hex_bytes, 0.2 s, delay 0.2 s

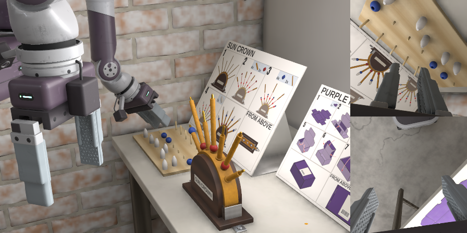R -138 243 503, 0 100 0, 38 0 92, 94. L -64 452 1230, 56 78 28, -74 32 59, 28. Base. Camera 1317, -2 34 94, 100 5 0

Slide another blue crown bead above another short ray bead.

80080080080080080000075E8FD8C3652777801B28800800800
